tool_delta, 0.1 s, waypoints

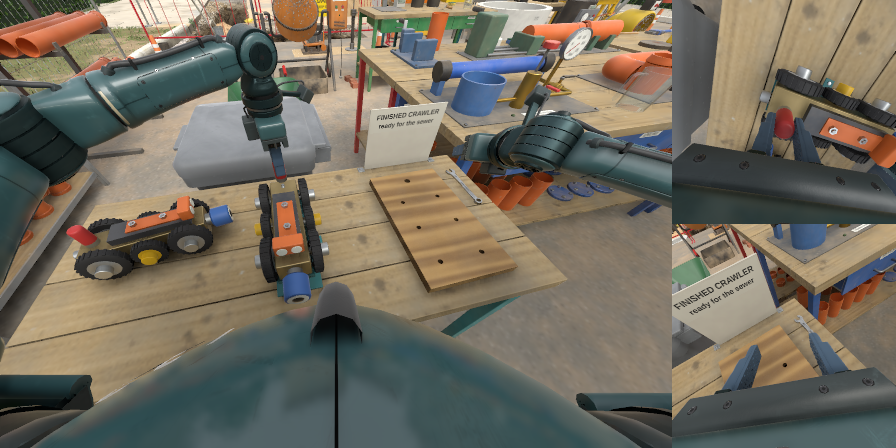R 318 288 454, 14 58 81, 99 0 -17, 68. L -129 302 424, 0 100 0, 36 0 -93, 24. Base. Head 0 50. Camera 1293, 0 77 64, 100 0 0

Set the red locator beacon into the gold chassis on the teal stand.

R500499499500500500500 L501500506500500500494 B499500500
